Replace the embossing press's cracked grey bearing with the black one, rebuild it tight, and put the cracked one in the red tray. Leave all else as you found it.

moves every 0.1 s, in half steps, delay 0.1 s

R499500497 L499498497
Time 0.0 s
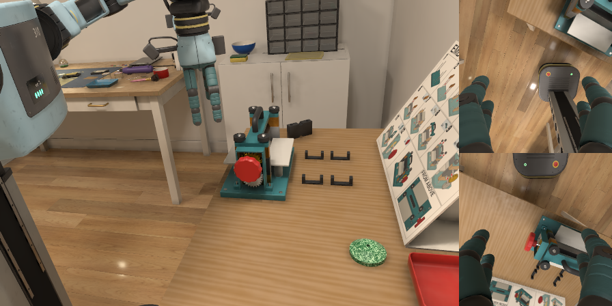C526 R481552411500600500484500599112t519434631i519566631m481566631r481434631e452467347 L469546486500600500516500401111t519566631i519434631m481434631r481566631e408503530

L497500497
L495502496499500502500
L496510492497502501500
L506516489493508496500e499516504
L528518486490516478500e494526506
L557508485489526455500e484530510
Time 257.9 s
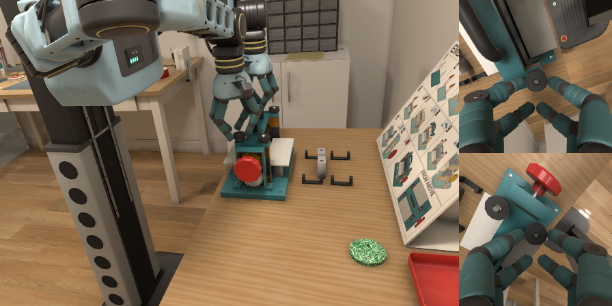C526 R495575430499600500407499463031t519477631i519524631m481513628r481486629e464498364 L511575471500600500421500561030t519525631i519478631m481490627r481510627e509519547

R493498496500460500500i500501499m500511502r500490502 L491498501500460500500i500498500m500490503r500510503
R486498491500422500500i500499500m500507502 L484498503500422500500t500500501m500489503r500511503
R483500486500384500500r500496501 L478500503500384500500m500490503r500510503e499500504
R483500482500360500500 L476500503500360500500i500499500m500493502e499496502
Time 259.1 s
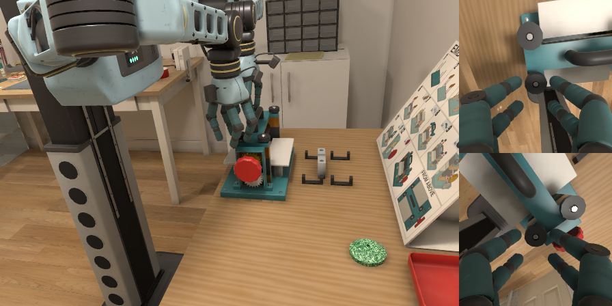C526 R493575422499600500577500436034t519475631i519525631m481525631r481475631e459503357 L503575468500600500484500401033t519525632i519475631m481475631r481525631e511520544

R520500492500350500500 L500500479500350500500
R518500495500366500500t500506500i500494500m500495500r500505500e505502504 L504500482500366500500t500494500i500504501m500504501r500495500
R513500500500406500500e505498504 L504500489500404500500
R506498500500446500500i500494500m500495500r500505500e503498503 Li500504500m500505500r500495500
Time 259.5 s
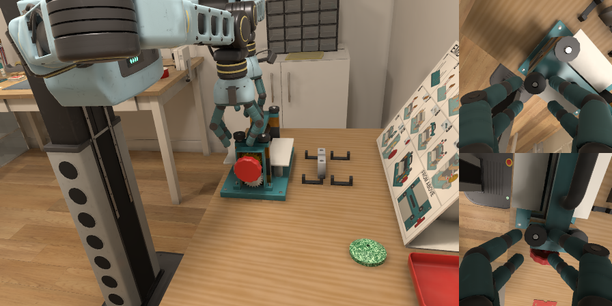C526 R496575421499600500600501505027t519479631i519522631m481522631r481478631e459504357 L504575464500600500556500417027t519521632i519477631m481477631r481522631e511521540

Rt500502499i500497499m500497499r500503499 Lt500497499r500497499
R497498501500500500500t500507497i500490496m500491497r500510497 L497498501500500500500t500493498i500509497m500509497r500491497
R491500501500540500500t500511496i500482493m500484494r500516494 L494498504500538500500t500490496i500514495m500514495r500486495
R485498501500580500500t500512495i500481492m500484493r500516493 L492498512500580500500t500490496i500515495m500514495r500487495
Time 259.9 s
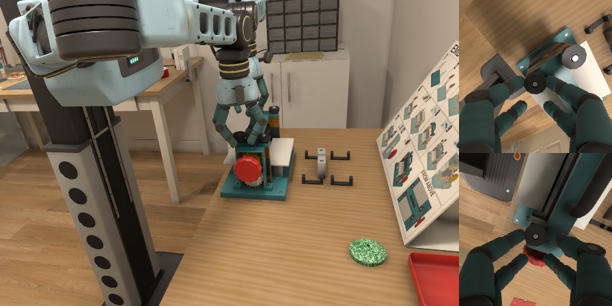C526 R496575421499600500600501510022t519481630i519519631m481514629r481487629e459504357 L504575464500600500560500420021t519518631i519480631m481485629r481514629e511521540

R480498504500618500500m500488495 L492498518500618500500t500491497i500513496m500508497r500492498
R479498508500640500500t500510497i500484494m500497499r500503499e496490499 L493498523501642498500t500493498i500511497m500501500r500499500
R479498514498652499500t500508498i500486495m500501501r500499501 L498498525500652500500t500495499i500508498m500496502r500504502
R480498517498658499500t500507498i500487496 L502498526500658500500t500496499i500506498m500494502r500506502
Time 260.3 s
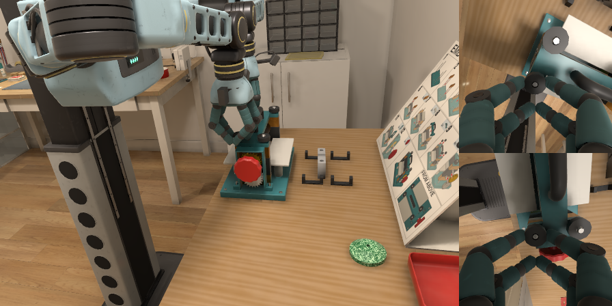C526 R493575422499600500583501444022t519481630i519519631m481507626r481493626e458503357 L503575467500600500494500400021t519518631i519480631m481492627r481508627e511521543

R485498520498660499500t500507498i500489496m500502501r500498501 L509498524500660500500t500497499i500505499m500493502r500507502e493492523
R488498524500660500500t500506498i500490497m500503501r500497501 L512498521498660499500i500503499m500494502r500506502e493488523
R494498525500660500500t500505499i500492498m500504502r500496502 L517498518498660499500m500495502
R498498525500660500500i500493498m500504502r500496502 L519498512500660500500m500498501r500502501
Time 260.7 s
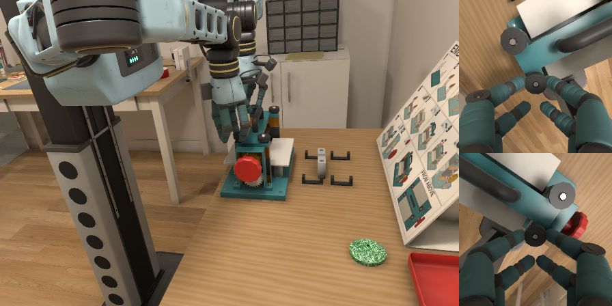C526 R492575425499600500509500400022t518481631i519519631m481510627r481491627e460502359 L505575470500600500419500441022t519519631i519480631m481485630r481515630e510519547

R505498525500662500500i500492497m500503501r500497501e519490521 L522498509500660500500t499494499i500506499m500502500r500498500
R510498522498660499500e519488521 L522498503500658500500i500507498m500504499r500497499
R513498519498652499500t500504498i500493497m500502500r500498500e517486520 L521498498500650500500
R514498515498634499500t500503499i500495498r500499500e515488519 L518498495500634500500t500495499i500504499m500501500r500499500
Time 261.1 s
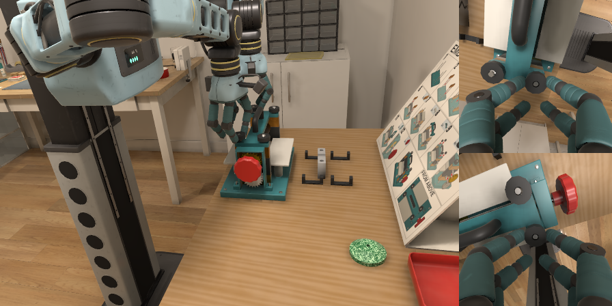C526 R493575429499600500429499429023t518481631i519520631m481513629r481488629e463500362 L508575471500600500403500524022t519519632i519481631m481487630r481513629e509519547

R510498509500594500500t500501500i500498500m500500501r500501500 L514498496500594500500t500499499i500501499m500499500r500501500
Rt500499500i500501500m500501500r500499500 Lt500501500i500499500m500497501r500503501
Rt500497500i500503500m500502500r500497500 Lt500503500i500497500m500495501r500505501
Rt500495500i500505500m500505500r500495501 Lt500505500i500495500m500493501r500507501
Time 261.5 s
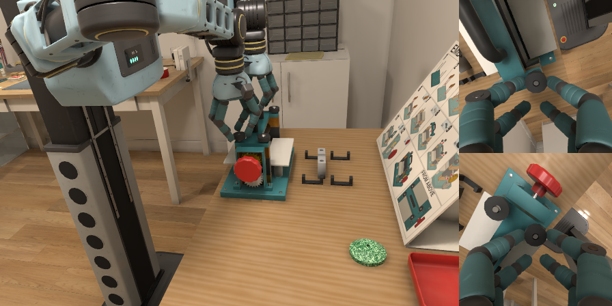C526 R494575430499600500407499463026t518479631i519521631m481514629r481487629e464499363 L510575471500600501420499560025t519521632i519480631m481485630r481515630e510518547

Ri500504500m500504500r500496500 Lt500505500i500494500m500491501r500508501
Rt500498500i500502500m500506501r500494501 Li500497500r500507501
Rm500506501r500493501 Lt500501499m500495500
Rm500506502r500493502 Lm500497500r500503500
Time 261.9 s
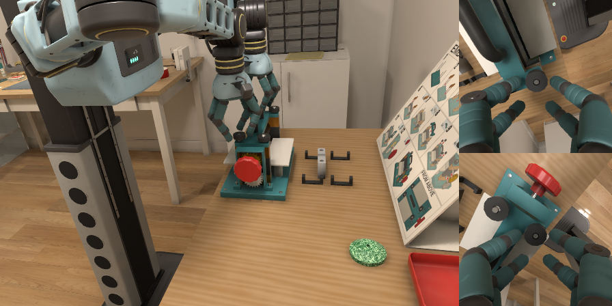C526 R494575430499600500407499463033t518475631i519525631m481519629r481481629e464499363 L510575471500600500421499561034t519526632i519475631m481477631r481523631e510518547

R494500498498480499500m500505501 L493500502500480500500r500502500
R489500494501442498500r500497501 L488500505500442500500
R487500489501402498500 L484500505500402500500
R484498484500370500500r500498500 L477498505501370498500
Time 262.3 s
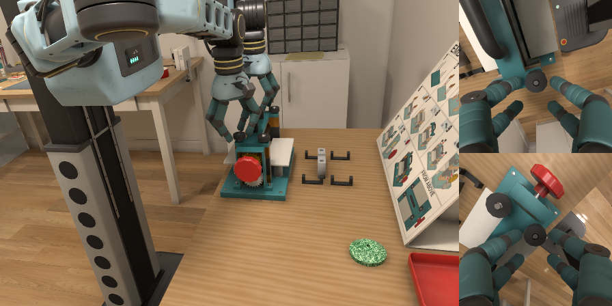C526 R494575429500600500419500442033t518475631i519525631m481524630r481476631e463500362 L509575471500600500408500540034t519525631i519475631m481475631r481525631e509519547

R485498482500352500500r500499500e485506482 L475498500501354498500
R488498479500344500500m500501501e483506482 L473500498500344500500
R493500477500342500500e483506482 L475500492500342500500e503500490
R497500476500340500500e485512482 L478500489500340500500
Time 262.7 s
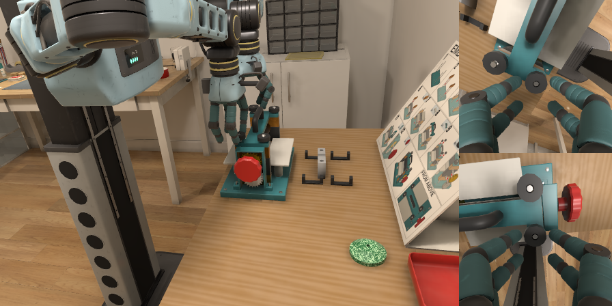C526 R492575426500600500488500401033t518475631i519525631m481525631r481475631e461501359 L506575471500600500409500460034t519525631i519475631m481475631r481525631e509520547

R503500478500340500500e488514486 L482498484500340500500
R509498480500340500500e489510488 L485498481500340500500
R512500481502340501500e490508491 L488500477500340500500
R518500485500340500500 L493500477500340500500
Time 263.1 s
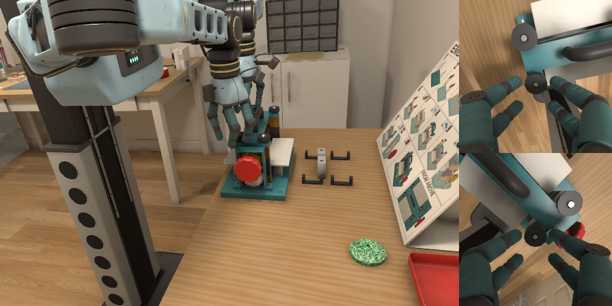C526 R493575423500600500569500427033t518475631i519525631m481525631r481475631e459503357 L503575468500600500473500404034t519525631i519475631m481475631r481525631e510520544

R518500489500346500500 L498500479500344500500
R519498493500354500500 L502498480500354500500
R516498497500384500500t500504500i500495500m500494500r500504500 L505500485500384500500t500496500i500505500m500504500r500496500
R508498501500426500500 L503500490500428500500
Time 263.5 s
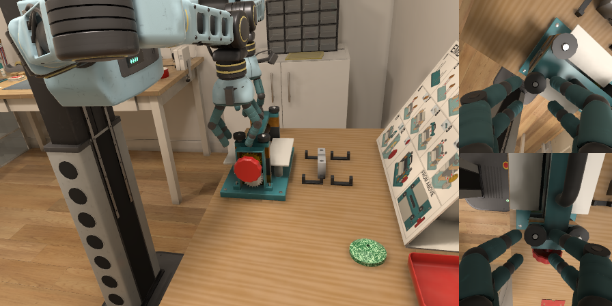C526 R496575421499600500600501499032t518476631i519524631m481525631r481476631e459504357 L504575465500600500551500414032t519525631i519476631m481476631r481524631e511521541

R504500501t500504500i500495500m500494500r500504500 Lt500496500i500505500m500504500r500496500
Rt500501500i500499500m500498499r500501500 L498498499501488498500t500496500i500504500m500504500r500496500
R496500501500518500500t500507498i500488496m500488496r500512497 L497498503501518498500t500493498i500512496m500511497r500489497
R489500501500560500500t500516494i500475489m500475489r500524490e498492499 L493498508500558500500t500485494i500525489m500523490r500477490
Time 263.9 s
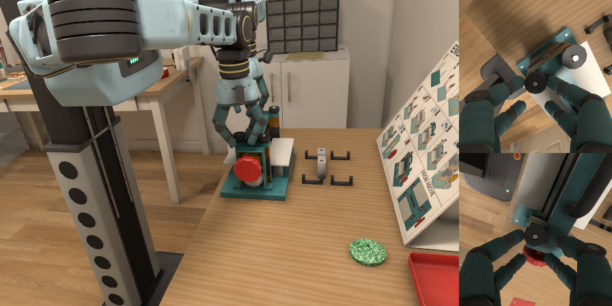C526 R497575421499600500599501513025t518480631i519520631m481518631r481480631e459505357 L504575464500600500562500421024t519520631i519480631m481482631r481518630e512521540

R482498503500600500500t500522490i500467483m500468483r500532484 L493498515500600500500t500487495i500522491m500519492r500481492
R477498505500632500500t500519492i500472486m500479489r500521489 L491498520500630500500t500487496i500522492m500513495r500487495
R475498511500648500500t500516494i500475489m500489495r500511495 L495498523500648500500m500506498r500494498
R479498514498656499500t501513496i500480492m500494497r500507497e504492506 L498498525500656500500i500521492
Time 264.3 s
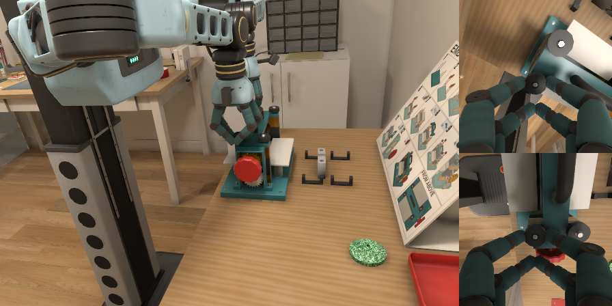C526 R494575422499600500588500452020t518482630i519518630m481504626r481494626e458504356 L503575467500600500505500400021t519519630i519481631m481494626r481506626e511521542

R481498519498658499500t501511497i500483494m500497499r500503499e508488509 L505498525500660500500t499488496i500519492m500504498r500496498
R486498523500660500500t501509498i500486495m500499500r500501500e512488514 L510498522500660500500t499490497i500516494m500502499r500498499
R492498525500660500500t500507498i500488497m500502501r500499501e514488515 L515498519500660500500t500492498i500513496m500499501r500501501
R496498524500660500500t500506499i500491498m500504502r500496502e515486518 L518498516500660500500t500494499i500510497m500497502r500503502
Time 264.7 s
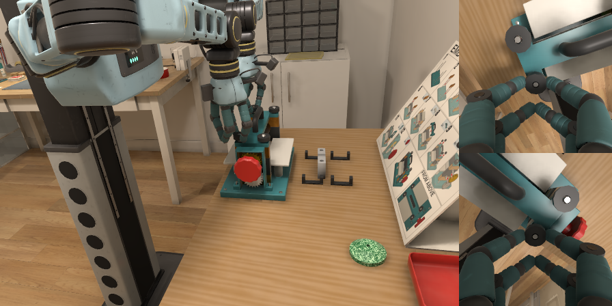C526 R492575425500600500520500402021t519481631i519519631m481506627r481492627e460502358 L504575470500600500426500433022t519520631i519481631m481493627r481507627e510520546

R503498524500660500500t500504499i500493498m500505502r500495502 L520498511500660500500t500495499i500508498m500495502r500505502
R507498523498660499500t500503499i500494498m500506502r500494502 L523498505500660500500t500496499i500507498m500494502r500506502
R510498520498656499500i500496499m500506502r500494502 L523498501500656500500t500497499i500505499m500494502r500506502e501490498
R513500517500646500500t500502499i500497499 L520500496500646500500i500504499m500495502r500505502
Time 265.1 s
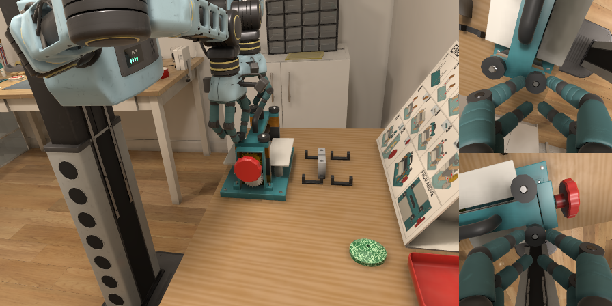C526 R493575428499600500437499422023t518480631i519519631m481512629r481487629e463500361 L508575471500600501401500514023t519520631i519481631m481488629r481512629e509519547

R511500512500616500500t500501500i500498499m500501500r500499500 L516500495500616500500t500498499i500502499m500499500r500501500
R506500506500572500500t500500501i500499500m500497499r500503499 L508500496500572500500t500499500i500500499m500503499r500497499
Rt500498500i500502500m500499499r500501499 L503498499t500502500i500498500m500501499r500499499
Rt500496500i500504500m500502500r500498500 Lt500504500i500495500m500498499r500502499
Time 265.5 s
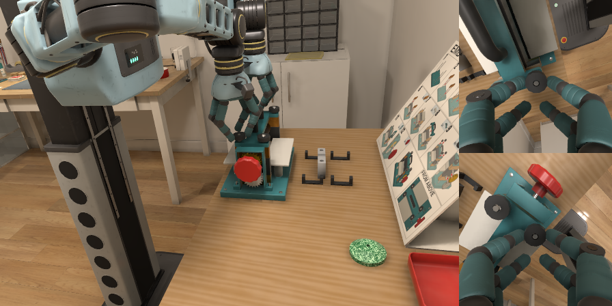C526 R494575430499600500407499462024t518480631i519520631m481512629r481487629e464500363 L510575471500600501420500560024t519521631i519480631m481488629r481512629e510518547

R496498499500482500500t500494500i500506500m500509501r500492501 L495498503500482500500t500506500i500494500m500492501r500508501
R491498495501442498500t500496500i500504500m500511502r500491501 L490498505500442500500t500503500m500490501r500510501
R486498491501402498500m500510501r500492501e489500488 L484500505500400500500i500498500m500491502r500509502
R483500486500370500500m500506501r500494501 L479500506500370500500
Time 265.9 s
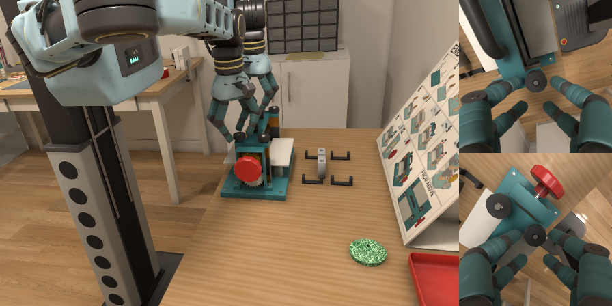C526 R494575429500600500419500442034t518475631i519525631m481521630r481479630e463500362 L509575471500600500408500540034t519525631i519475631m481479630r481521630e509519547

R485500482500352500500m500504501 L474500502500352500500m500496501r500504501
R488500479500344500500 L473500498500344500500
R493498477500342500500 L475500492500342500500e503504490
R497498476500340500500 L477498486500340500500e505498483
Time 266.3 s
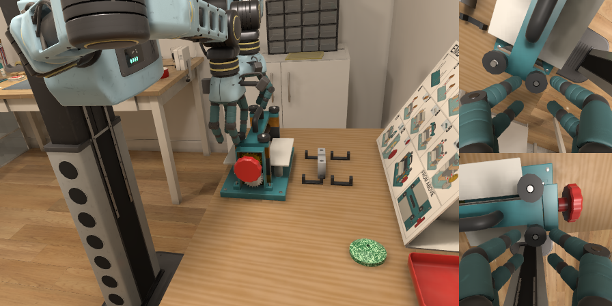C526 R492575426500600500488500401034t518474631i519525631m481524631r481476631e461502359 L506575471500600500409500459034t519525631i519475631m481476631r481524631e509520547

R501500477500340500500 L480498483500340500500
R507500479500340500500e487506488 L485498481500340500500
R512500481500340500500e490504491 L490500480500340500500
R518500485500340500500 L495500477500340500500
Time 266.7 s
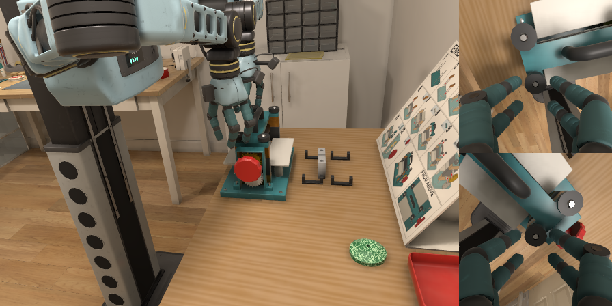C526 R493575423500600500569500428034t518474631i519525631m481525631r481475631e458503357 L503575468500600500473500404034t519525631i519475631m481476631r481524631e510520544

R520500490500346500500 L498500479500346500500
R519500493500354500500 L502500480500354500500
R516498497500384500500t500505500i500494500m500495500r500505500 L505500485500384500500t499495500i500505500m500504500r500496500
R508498501500426500500 L503500490500426500500
